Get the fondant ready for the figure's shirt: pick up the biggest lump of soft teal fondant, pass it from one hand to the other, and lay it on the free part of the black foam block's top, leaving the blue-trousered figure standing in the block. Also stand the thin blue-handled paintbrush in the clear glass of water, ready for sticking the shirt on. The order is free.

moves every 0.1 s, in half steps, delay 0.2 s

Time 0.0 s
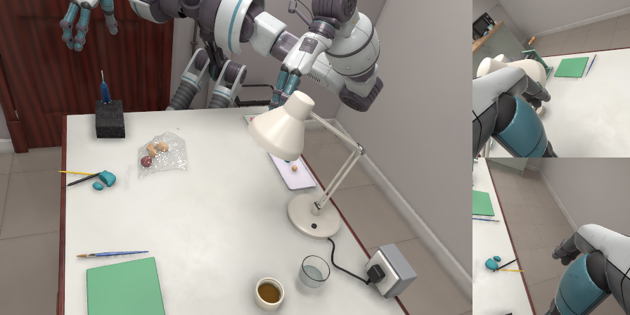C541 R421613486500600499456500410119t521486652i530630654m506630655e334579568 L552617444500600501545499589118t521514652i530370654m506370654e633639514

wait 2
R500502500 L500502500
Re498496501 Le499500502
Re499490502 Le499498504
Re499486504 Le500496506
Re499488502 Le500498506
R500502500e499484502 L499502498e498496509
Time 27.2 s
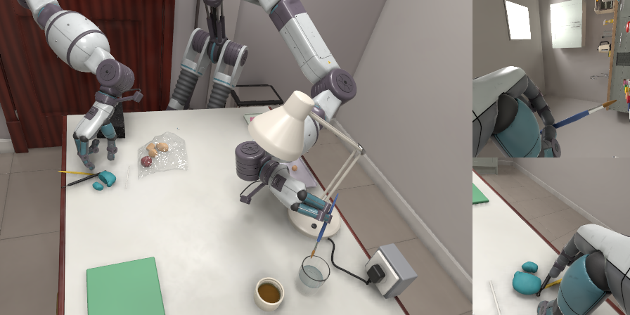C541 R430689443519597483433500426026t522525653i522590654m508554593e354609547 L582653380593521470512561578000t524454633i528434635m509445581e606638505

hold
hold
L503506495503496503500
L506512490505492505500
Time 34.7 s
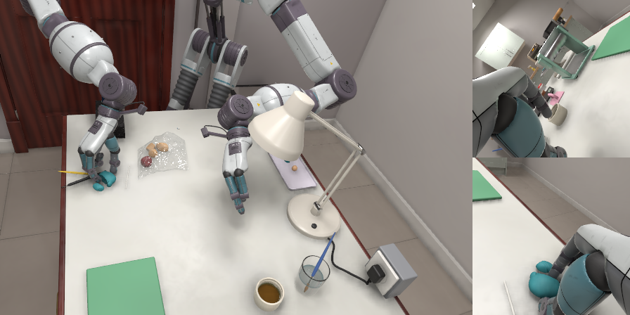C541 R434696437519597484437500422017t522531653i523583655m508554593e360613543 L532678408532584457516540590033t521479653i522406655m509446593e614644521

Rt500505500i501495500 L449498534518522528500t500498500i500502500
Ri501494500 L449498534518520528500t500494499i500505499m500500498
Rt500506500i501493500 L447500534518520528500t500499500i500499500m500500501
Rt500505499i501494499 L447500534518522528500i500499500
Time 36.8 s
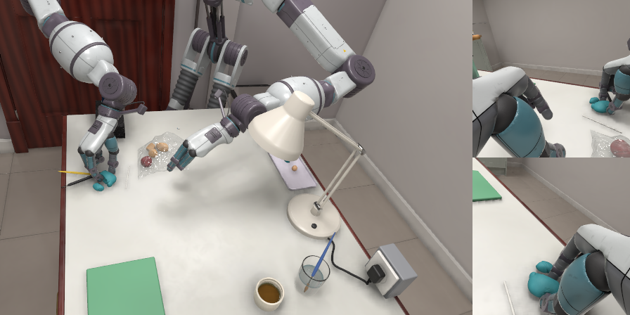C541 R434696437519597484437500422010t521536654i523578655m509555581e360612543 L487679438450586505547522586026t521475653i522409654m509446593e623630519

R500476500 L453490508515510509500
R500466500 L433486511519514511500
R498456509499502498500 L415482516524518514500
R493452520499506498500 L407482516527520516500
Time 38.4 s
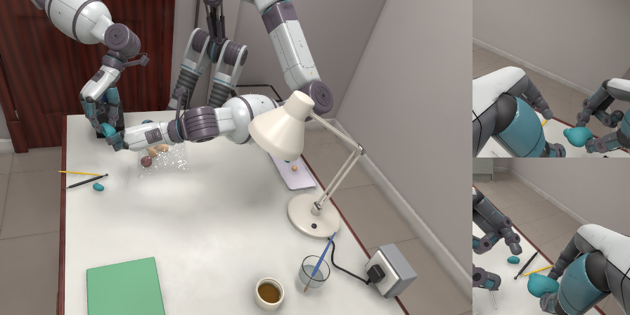C541 R429671463516597480432497427009t521537653i523578655m509555581e344602557 L445670449440559554568502573026t521475653i522409654m509446593e590650502

hold
hold
L497504503
L493508506
L489516513
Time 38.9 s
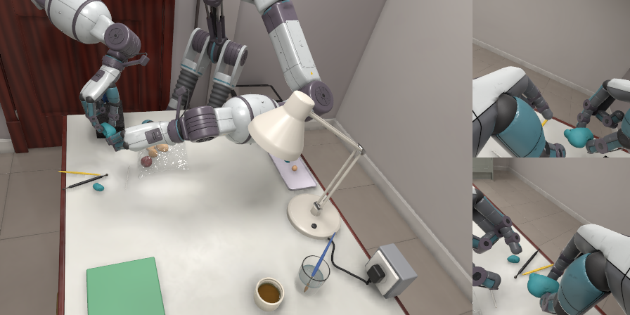C541 R429671463517597481432497427009t521537653i523577655m509555581e344601557 L445670449440560554568502573026t521475653i522409654m509446593e590650502

L486520518
L481522523498500501500
L479520524
L479516524
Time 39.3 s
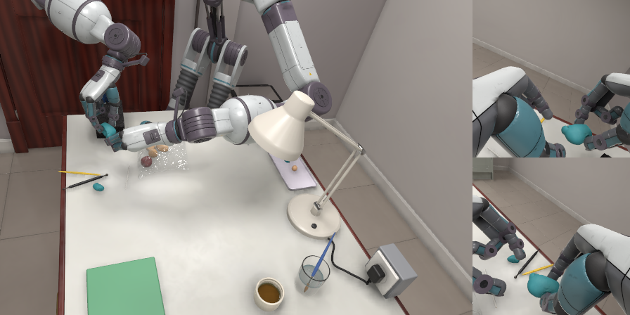C541 R429671463517597481432497427009t521537653i523577655m509555581e344601557 L443672451440559554568502573026t521475653i522409654m509446593e589651503

L481510521
L480504520
L481500515
L486500510
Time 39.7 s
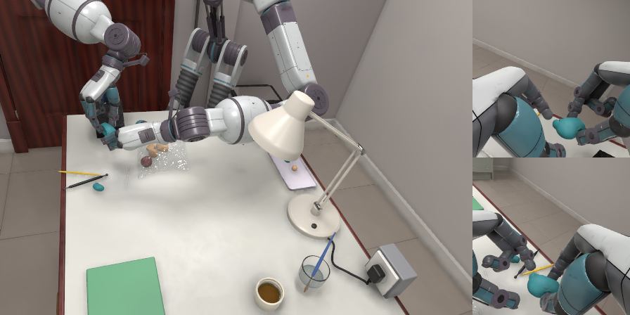C541 R429671463517597481432497427009t521537653i523577655m509555581e344601557 L439676456440560553568503573026t521475653i522409654m509446593e587654504

L491500506
hold
R502500499
hold
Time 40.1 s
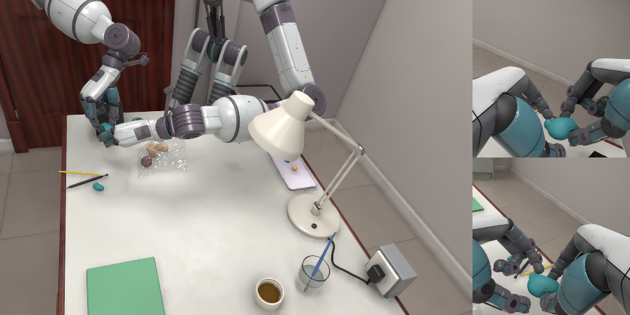C541 R429671463517597481432497427009t521537653i523577655m509555581e344601557 L436676458440560553568503573026t521475653i522409654m509446593e586655504

Lt500496500i500502500
Lt500495500i500504500
Lt500495500
Lt500496500i500504500
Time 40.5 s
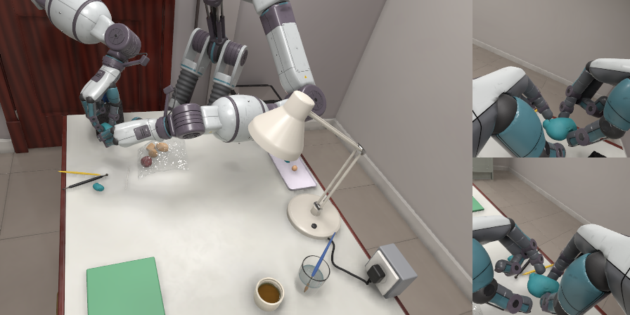C541 R429671463517597481432497427009t521537653i523577655m509555581e344601557 L436676458440560553568503573024t521473653i522410654m509446593e586655504

Lt500496500i501504500
Lt500496500
Lt500496500i501504500
Lt500496500i500504500
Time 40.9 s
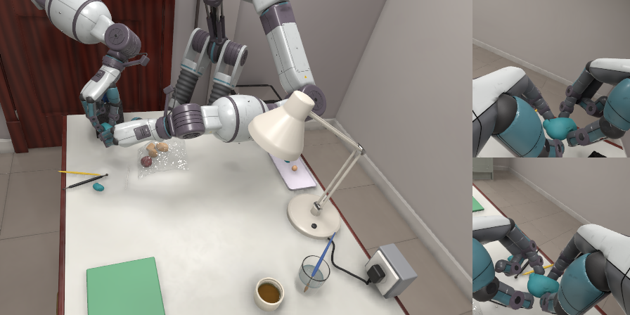C541 R429671463517597481432497427009t521537653i523577655m509555581e344601557 L436676458440560553568503573016t522468653i523415654m509446593e586655504

Lt500495500
Lt500495500i500505500
Lt500494500
Lt500498499i501506500
Lt500495499i501504499
R500500500 Lt500491498i501508498m500500498
Lt501490498i501509498m500501496
hold
Lm500500496
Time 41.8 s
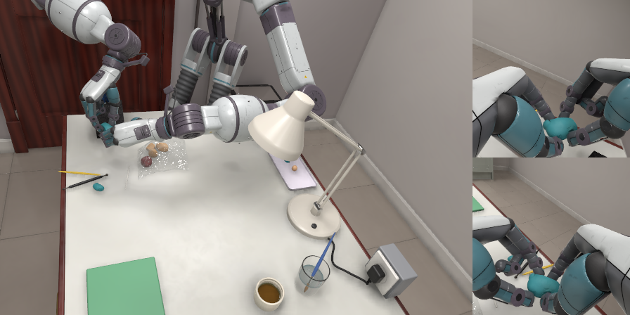C541 R429671463517597481432497427008t521537653i523577655m509555581e344601557 L436676458440560553568503573012t521465654i523418655m509446593e586655504

Lm500500496
Lm500500496
Rt501505499i501495499m500500501 Lm500500496
Rt501498500i500502500m500499504 Lm500500496
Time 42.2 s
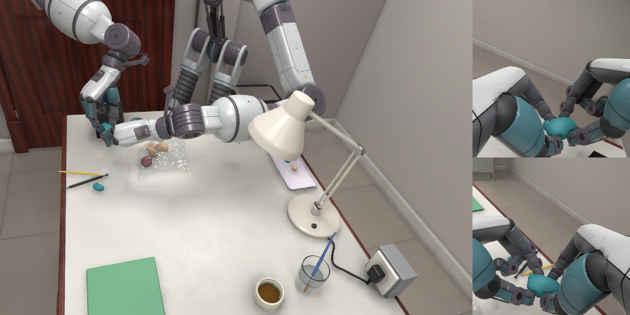C541 R429671463517597481432497427008t521537653i523577655m509555581e344601557 L436676458440560553568503573009t521463654i523420655m509446587e586655504

Rt501491500i499510500m500499509 Lm500499497
Rt500489500i498512500m500500506 Lm500499498
Rt500491500i498510500m500500503 Lm500498498
Rm500500503 Lm500499499
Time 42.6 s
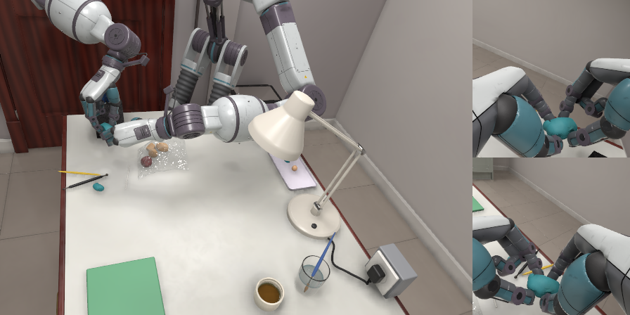C541 R429671463517597481432497427012t521535653i523581655m509554586e344601557 L436676458440560553568503573009t522463653i523420655m509446582e586655504

Ri500501500m500500503
Lt500493498
Rm500501502
hold
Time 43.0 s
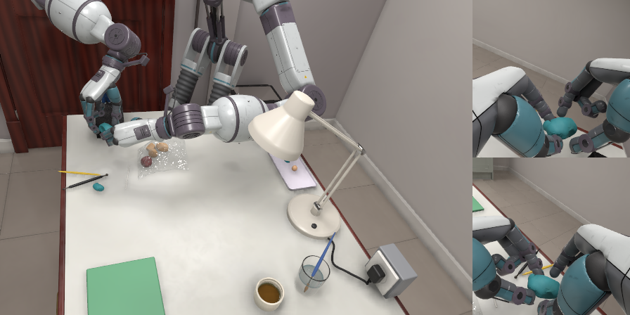C541 R429671463517597481432497427026t521526653i522590655m509554591e344601557 L436676458440560553568503573009t522462653i523420655m509445581e586655504

R497498503
R490496509
R476490521
R461484533
R445474541500498500500 L496496509499500498500
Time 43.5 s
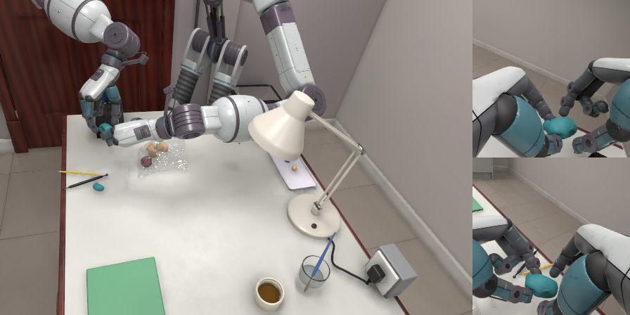C541 R428671464517597481432497427026t521526653i522590655m509555592e343601558 L436676458440560553568503573008t522461653i523420655m509445581e586655504

R431464545500494500500e447460576 L491494521499500496500
R422450543500492500500 L483490539498500494500
R416438536502488499500 L476488558500502492500
R418436527502486499500 L471484578500504494500
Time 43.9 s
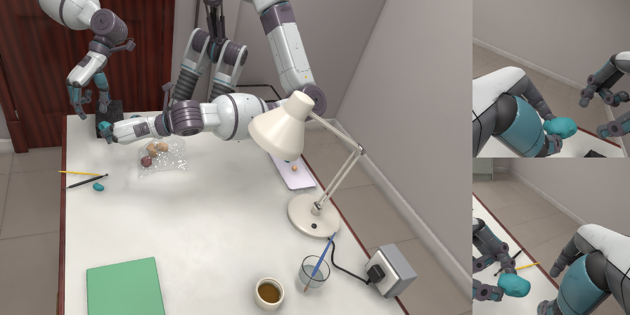C541 R416664472517597481434497425026t521526653i522590655m509555592e335596569 L435675461441561553568502573008t521461653i523420655m509445581e586655504

R425440521502488499500 L468484591501510496500e491504496
R440452517499490498500 L471492596503514497500
R462466512499492498500 L476498591504520501500
R479484506 L481510577503520505500
